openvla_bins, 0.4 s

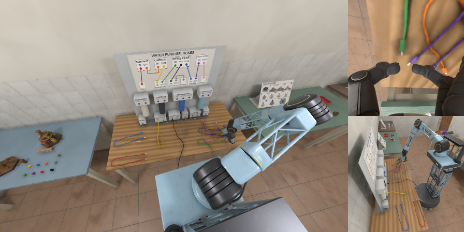R 547 220 1177, 24 51 83, -31 -77 56, 24, tips 0 -25 158, 30 125 156, 0 23 160, -30 125 157. Base. Head -16 50. Camera 1892, 0 -64 -77

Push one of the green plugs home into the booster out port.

104 148 136 126 133 140 40 128 128 128 128 128 128 128 128 128 128 128 128 128 128 128 128 128
